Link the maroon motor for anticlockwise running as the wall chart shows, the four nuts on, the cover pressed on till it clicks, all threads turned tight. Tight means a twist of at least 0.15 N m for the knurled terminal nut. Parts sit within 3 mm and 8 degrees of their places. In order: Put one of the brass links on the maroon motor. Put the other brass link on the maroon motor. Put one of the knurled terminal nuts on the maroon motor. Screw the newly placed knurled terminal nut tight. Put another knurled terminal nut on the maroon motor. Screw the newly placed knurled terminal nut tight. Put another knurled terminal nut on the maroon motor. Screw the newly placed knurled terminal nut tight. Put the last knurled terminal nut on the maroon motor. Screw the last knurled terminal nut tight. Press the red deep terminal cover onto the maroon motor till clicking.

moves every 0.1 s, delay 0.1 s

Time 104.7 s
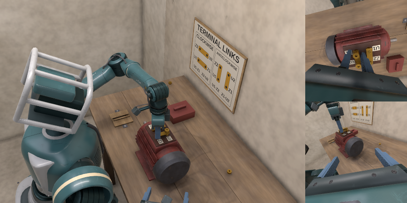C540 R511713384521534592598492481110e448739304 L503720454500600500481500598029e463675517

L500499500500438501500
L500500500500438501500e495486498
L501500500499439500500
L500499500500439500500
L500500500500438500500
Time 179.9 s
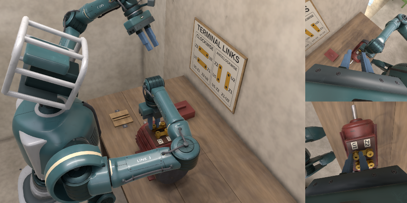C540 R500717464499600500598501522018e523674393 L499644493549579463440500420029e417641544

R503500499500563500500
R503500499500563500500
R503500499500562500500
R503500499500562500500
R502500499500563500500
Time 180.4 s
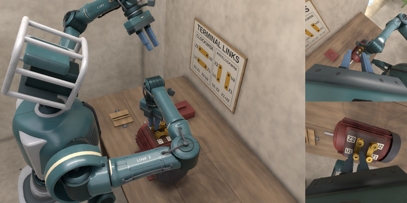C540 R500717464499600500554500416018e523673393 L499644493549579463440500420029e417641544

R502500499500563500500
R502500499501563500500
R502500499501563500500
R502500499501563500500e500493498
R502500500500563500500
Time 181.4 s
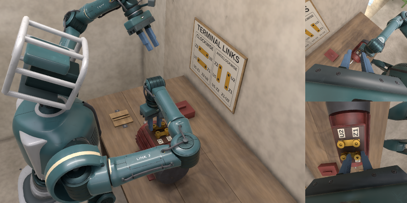C540 R501717463500600499416499446029e523670392 L499644493548579463440500420029e417641544

R499500500500463500500
R498500501500445500500
R499500501500439499500
R499501500500439499500
R500501500500438499500
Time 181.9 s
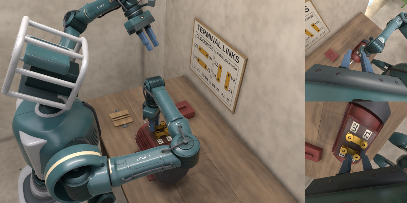C540 R500717464500600500479500402029e523671392 L499644493548579463440500420029e417641544

R500500500499438500500
R500500500499438500500
R499500500500438499500
R500500500500439499500
R500500500500439500500
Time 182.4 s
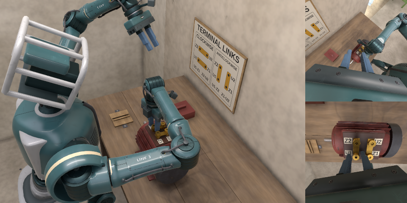C540 R500718464500600500578500438029e523673392 L499644493548579463440500420029e417641544

R500500500499438500500
R500500500499438499500
R500500500500439499500
R500500500500439500500
R500500500499438500500
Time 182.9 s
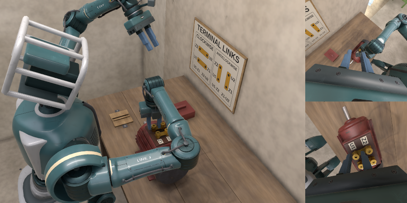C540 R500717464500600500590500543029e523674393 L499644493548579463440500420029e417641544

R500500500499438500500
R500500500500438500500
R500500500500439499500
R500500500500439499500
R500500500499438500500
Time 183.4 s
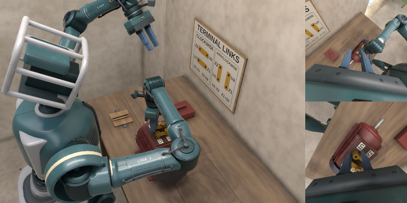C540 R500718464500600500502500600029e523675393 L499644493548579463440500420029e417641544

R500500500499438500500
R500500500500438500500
R500500500500438499500
R500500500500452499484
R499500500499476500500
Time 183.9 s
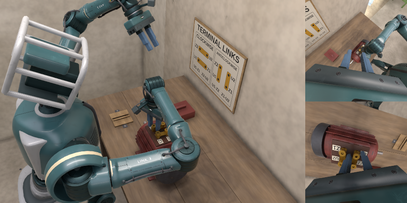C540 R500717464500600500411500546029e523675393 L499644493548579463440500420029e417641544

R500500500499493500500
hold
R501500500500514500500
R500500500500538500500
R500500500501555500492
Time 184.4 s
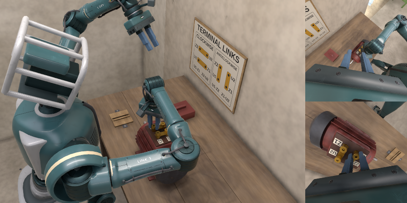C540 R500717464500600499417500556019e523675393 L499644493548579463440500420029e417641544

R500500500501561500500
R500500500501561500500
R500500500501561501500
R500500500501561501500
R500500500501562501500
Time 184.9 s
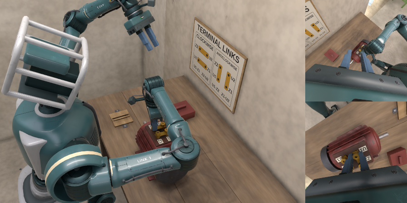C540 R500717464500600499502501600019e523675393 L499644493548579463440500420029e417641544

R500500500501562500500
R500500500501562500500
R500500500501562500500
R500500500501562500500
R501500500501561500500
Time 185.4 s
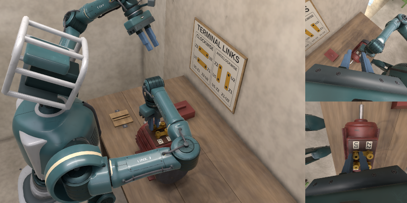C540 R500718463500600500595500531019e523674393 L499644493548579463440500420029e417641544

R501500501501561500500
R501500501501562500500
R501500500501562501500
R501500500501562501500
R501500500500562500500
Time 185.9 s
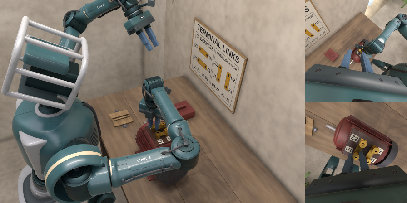C540 R500718463499600500570500429019e523673392 L499644493548579463440500420029e416641544

R501500500500562500500
R501500500500562500500
R501500500501562500500
R501500500501562500500
R501500500501562501500e500494498
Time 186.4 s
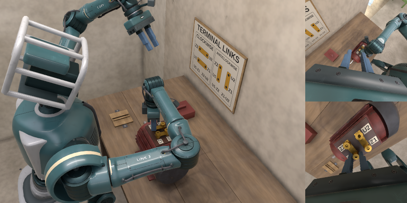C540 R500718464500600500478500403019e523672392 L499644493548579463440500420029e417641544

R501500500501562501500
R501500500500548500500
R501500500500524500500
R501500500500507500500
hold
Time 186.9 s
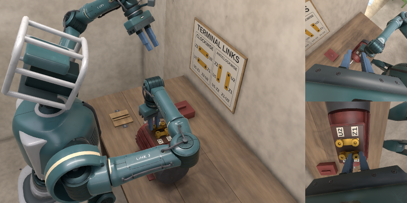C540 R500718464500600500416500446019e523670392 L499644493548579463440500420029e417641544

hold
R501500499500500500510
hold
R501500500500499500500
hold
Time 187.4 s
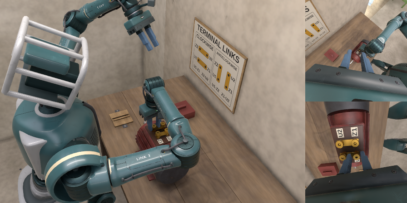C540 R500718463500600500416500446029e523670392 L499644493548579463440500420029e417641544

R499500500500486500500
R499500500499463500500
R500500500499445499500
R500500501500439499500
R500500500500439500500
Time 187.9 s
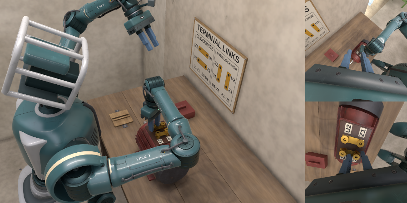C540 R500718464500600500458500409029e523671392 L499644493548579463440500420029e417641544

R500500500499439500500
R500500500499438499500
R500500500500438499500
R500500500500438500500
R500500500500439500500
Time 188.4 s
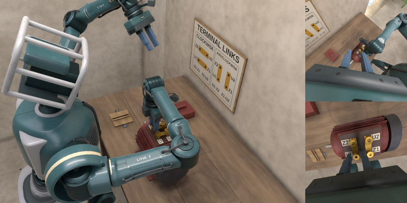C540 R500718464500600500563500422029e523672392 L499644493548579463440500420029e417641544

R500500500500439500500
R500500500500438499500
R500500500499438499500
R500500500499438499500
R500500500499439500500
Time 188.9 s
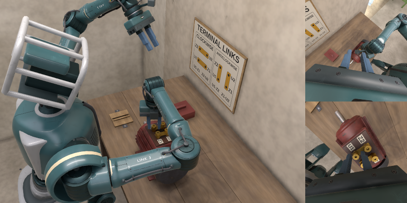C540 R500718464500600500598500522029e523673393 L499644493548579463440500420029e417641544

R500500500500439500500
R500500500500438500500
R500500500500438499500
R500500500499439499500
R500500500499438500500
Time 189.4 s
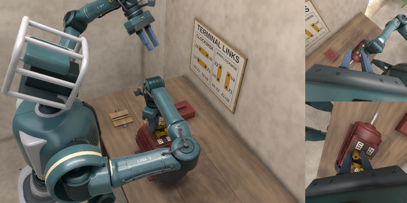C540 R500718464500600500523500597029e523674393 L499644493548579463440500420029e417641544

R500500500499438500500
R500500500500439500500
R500500500500438499500
R500500500500438499500
R500500500499452499484
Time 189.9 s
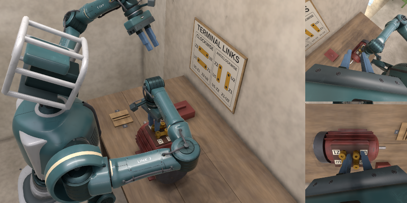C540 R500718464500600500423500564029e523675393 L499644493548579463440500420029e417641544

R500500500499476500500
R500500500500493500500
hold
R500500500500514500500
R500500500500537500500
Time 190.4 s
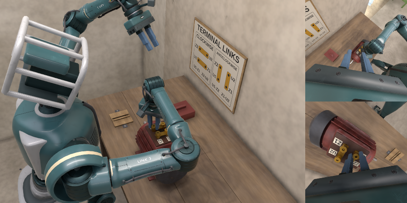C540 R500718464500600500407500537019e523675393 L499644493548579463440500420029e417641544

R500500500500555501490
R500500500500561501500
R500500500501562501500
R500500500501561500500
R500500500501561500500
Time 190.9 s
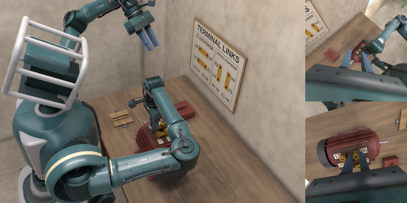C540 R500718464500600499480501598019e523675393 L499644493548579463440500420029e417641544

R500500500501562500500
R500500500501562500500
R500500500501562500500
R500500501502562500500
R500500501502562500500
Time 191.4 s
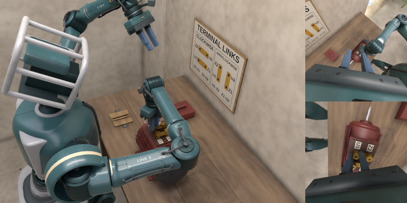C540 R500718463500600499579501561019e523674393 L499644493548579463440500420029e417641544

R500500501501561500500
R501500501501561500500
R501500501501562500500
R501500501501562500500
R501500501501562500500
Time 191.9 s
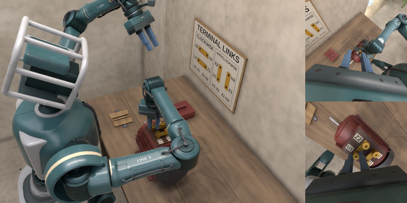C540 R500718463500600499590500456019e523673393 L499644493548579463440500420029e417641544

R501500501501562500500
R501500500501562500500
R501500500501562500500
R502500500501562500500
R502500500501562500500
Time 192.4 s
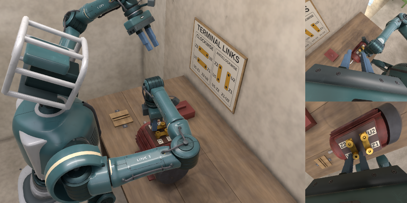C540 R499718464500600499489499401019e523672393 L499644493548579463440500420029e417641544

R502500500501562500500
R502500500501562500500
R502500500501548500510
R502500499501525500500
hold
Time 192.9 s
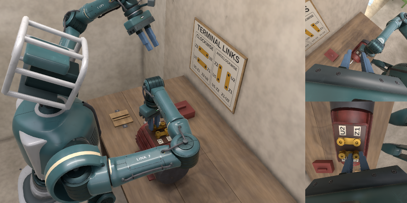C540 R500718464500600500416500446029e523671392 L499644493548579463440500420029e417641544

hold
R499500501500486500500
R499500501499463499500
R500501500499445499500
R500501500499439500500
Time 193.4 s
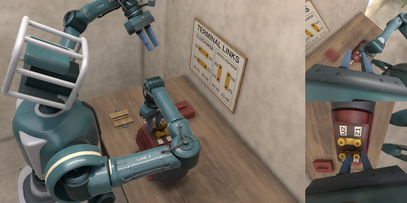C540 R500718464500600500438500421029e523671392 L499644493548579463440500420029e417641544

R500500499500438500500
R500499500500438500500
R500500500500439499500
R500500500500439499500
R500500500499438499500
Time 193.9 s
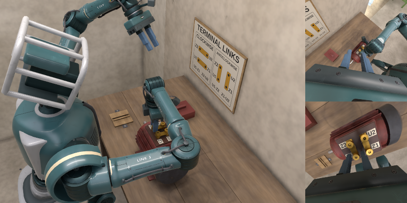C540 R500718464500600500544500410029e523673392 L499644493548579463440500420029e417641544

R500500500499438500500
R500500500499438500500
R500500500500439500500
R500500500500439499500
R500500500500438499500
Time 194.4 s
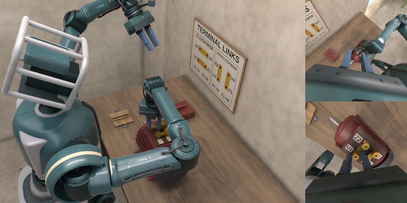C540 R500718464500600500599500511029e523674393 L499644493548579463440500420029e417641544

R500500500500438500500
R500500500499438500500
R500500500499439499500
R500500501500439499500
R499500500500438500500
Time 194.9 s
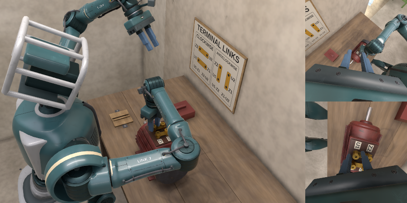C540 R500718464500600500534500594029e523675393 L499644493548579463440500420029e417641544

R500500500499438500500
R500500500499439500500
R500500500499439500500
R500500500500452499471
R500500500500475499500
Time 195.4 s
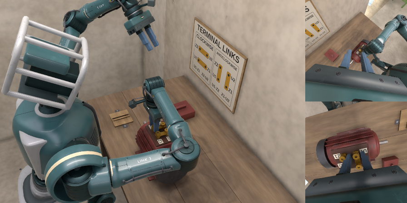C540 R500718464499600500440500580029e523675393 L499644493548579463440500420029e417641544

R500500500500493500500
hold
hold
hold
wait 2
R500500500500523500500
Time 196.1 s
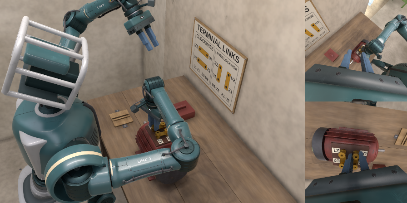C540 R500718464500600500431500572019e523675393 L499644493548579463440500420029e417641544

R500500500500546500500
R500500500500556501500
R500500500501557501500
R500500500501558500500
R500500500501557500500
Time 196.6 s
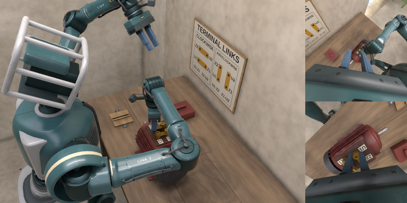C540 R500718463500600499518501598019e523675393 L499644493548579463440500420029e417641544

R500500500501557500500
R500500500501557500500
R500500501501558500500
R500500501501558500500
R500500501501557500500
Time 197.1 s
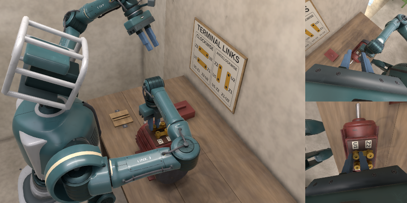C540 R500718463500600499594501535019e523674393 L499644493548579463440500420029e417641544

R501500501501557500500
R501500501502557500500
R501500501501558500500
R501500501501558500500
R501500501501558500500
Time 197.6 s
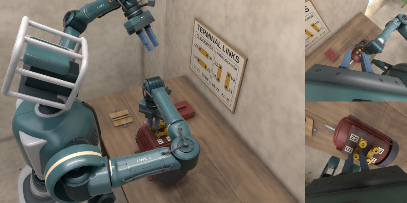C540 R500718463499600499578500437019e523674393 L499644493548579463440500420029e417641544

R501500500501557500500
R501500500501557500500
R502500500501558500500
R501500500500556500500
R500500500500542501500
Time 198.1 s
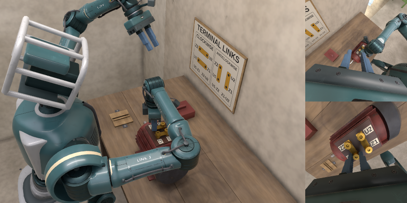C540 R500718464500600500487500401018e523673392 L499644493548579463440500420029e417641544

R500500500500529501500e500495499
R500500500500494500500e500500500
R500500500500485499500
hold
hold
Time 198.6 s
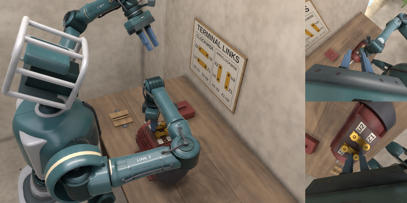C540 R500718463500600500479500402018e523672392 L499644493548579463440500420029e417641544

hold
R500500500500499500511
hold
hold
hold
R500497500 L501503501500499500516
